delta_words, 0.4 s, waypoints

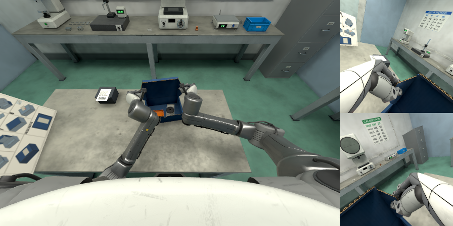R 72 502 522, -53 55 64, 78 3 62, 0, tips 17 41 133, 25 55 135, 7 54 135, -11 46 60. L -173 503 480, 30 55 78, 94 -3 -34, 0, tips 17 -42 134, 27 -56 136, 6 -54 134, -11 -47 60. Base. Head 0 56. Camera 676, 0 83 56, 100 0 0

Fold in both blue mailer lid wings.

R left 10 near 8 ccw 2t500499500i500501500m500500500r500500500 L right 12 near 2 cw 2 open 1t500501500i500499500m499500500r500501500 B500500500
